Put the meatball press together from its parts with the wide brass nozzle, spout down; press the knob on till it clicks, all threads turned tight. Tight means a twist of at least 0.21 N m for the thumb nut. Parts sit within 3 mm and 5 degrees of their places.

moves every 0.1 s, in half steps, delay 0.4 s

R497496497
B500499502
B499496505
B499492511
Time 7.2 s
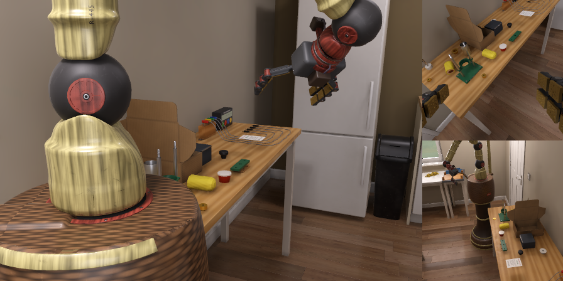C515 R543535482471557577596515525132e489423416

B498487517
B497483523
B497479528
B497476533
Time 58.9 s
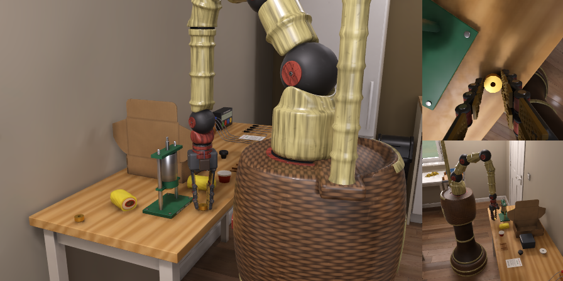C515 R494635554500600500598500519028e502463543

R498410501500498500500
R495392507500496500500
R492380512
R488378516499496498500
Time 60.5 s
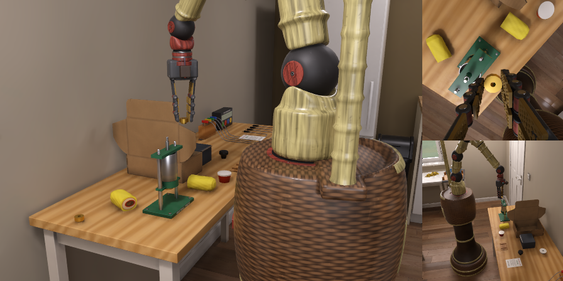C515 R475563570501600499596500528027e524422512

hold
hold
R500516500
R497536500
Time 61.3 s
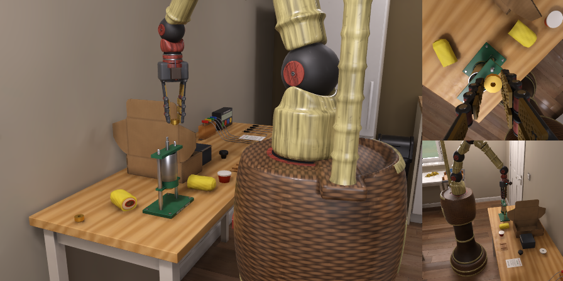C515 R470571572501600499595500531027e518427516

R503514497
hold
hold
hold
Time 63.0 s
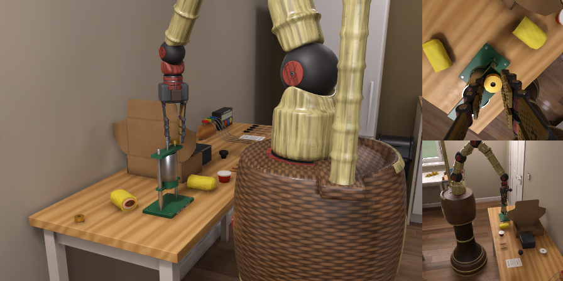C515 R470584572500600499595500531027e513433523

R503500497500618500500
R502500496500618500500
R502500496499618498500
R502500496499618498500
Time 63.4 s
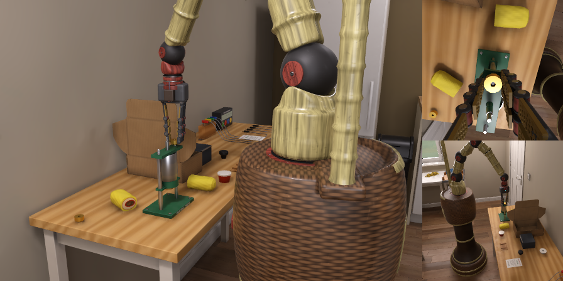C515 R470584572500600499590499456027e513433523

R502500496500618500500
R502500496500618500500
R502500496498618501500
R502500496500618500500
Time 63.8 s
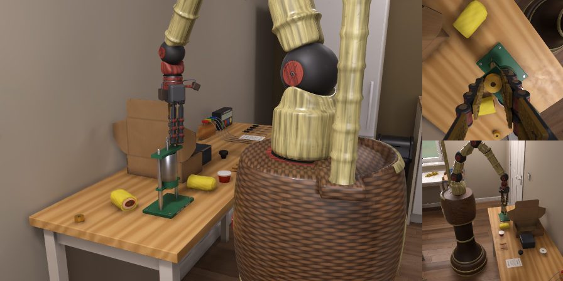C515 R470584572501600499513499401027e513433523

R502500496500618500500
R502500496498618501500
R502500496500620500500
R500500497500620500500
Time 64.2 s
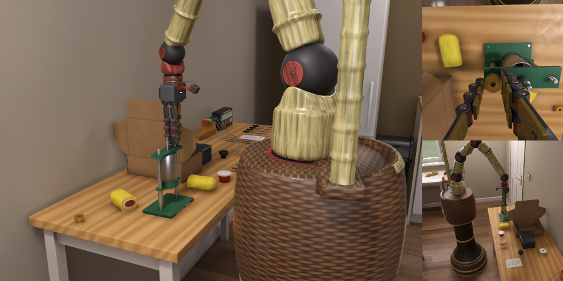C515 R470584572501600499433500426027e513434523

R500500497500618500500
R500500497500618500500
R500500497500618500500
R500500497500618500500
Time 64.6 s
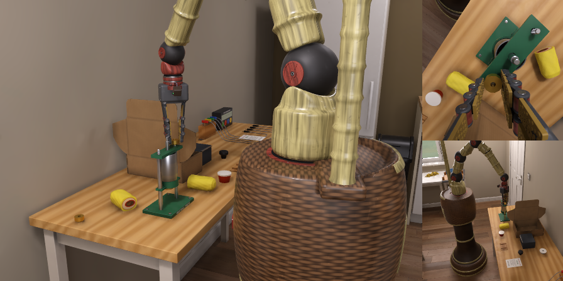C515 R470584572501600499400501504027e513434523

R500500497500618500500
R500500497500618500500
R500500497500618500500
R502502499500618500510
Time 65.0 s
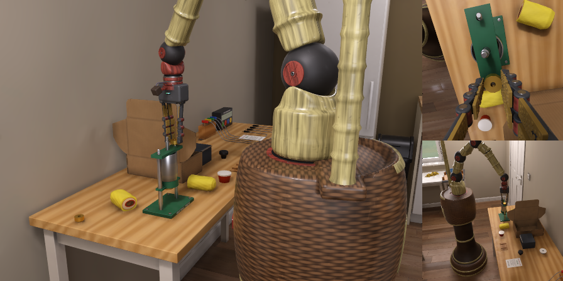C515 R470584572501600499430501572027e513434523

R502502499500618500509
R502502499500610500500
R502500499500570500500
R503496497500526500500
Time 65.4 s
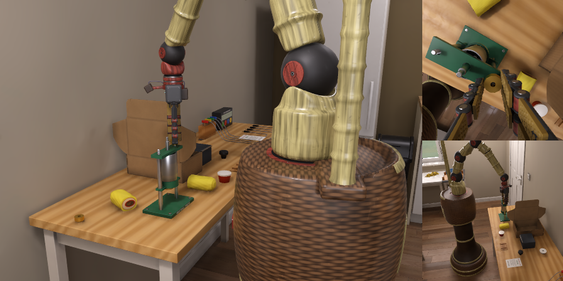C515 R470584572500600499510501600027e513434523

R503494495
R503494495500492500500
R500494497500450500500
R502496499500404500500
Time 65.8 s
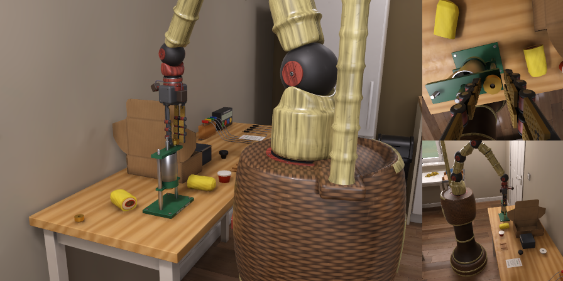C515 R470585572500600499559501581037e513434523

R502498499501382502500
R503496497501380502500
R503496497500380500500
R502496496500380500500
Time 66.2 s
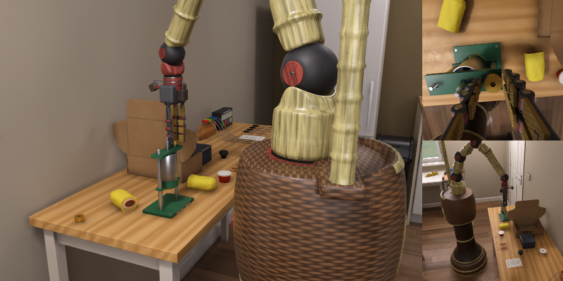C515 R470585572501600498527501596037e513434523

R502496496500380500500
R502496496500380500500
R502496499500380500500
R502496499501378502500
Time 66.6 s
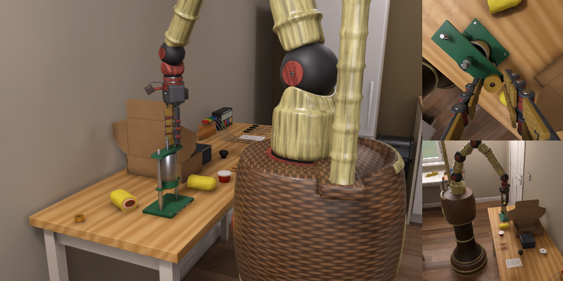C515 R470585572501600499441501581037e513434522

R503496497501378502500
R503496497500380500500
R502494499500380500500
R500496497500380500500
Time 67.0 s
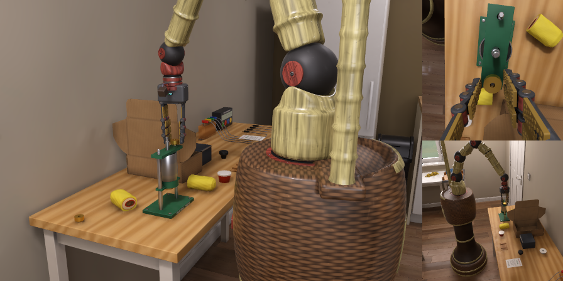C515 R470585572501600499400501504037e514434522

R502496496500380500500
R503496497500380500500
R502494499500380500500
R502496499501380502500
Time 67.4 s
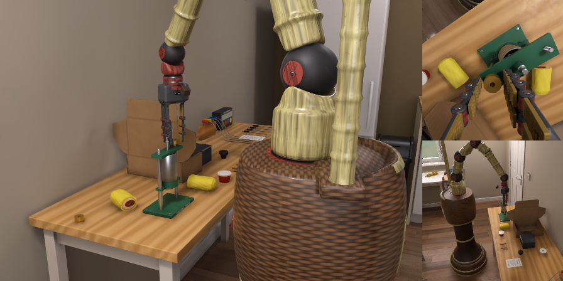C515 R470584572500600499435500424037e514434522

R500496497501380502500
R503496497500380500500
R503496497500378500500
R503496497500378500486
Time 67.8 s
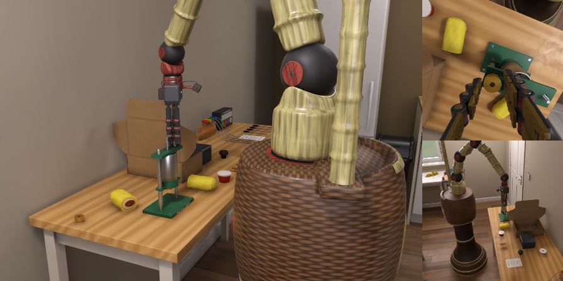C515 R470584572500600499529499404037e514434522

R500496497501380502500
R500496497501388502500
R502496496500430500500
R503496497500474500500
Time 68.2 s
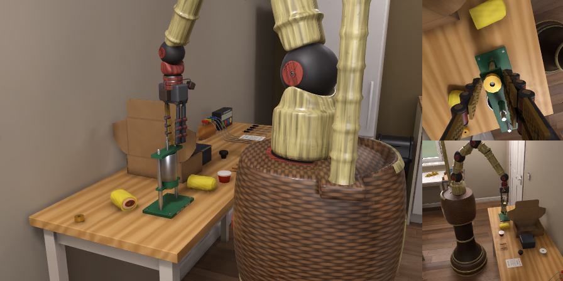C515 R470584572501600499589499454037e514434522

hold
hold
hold
R502496499500502500494
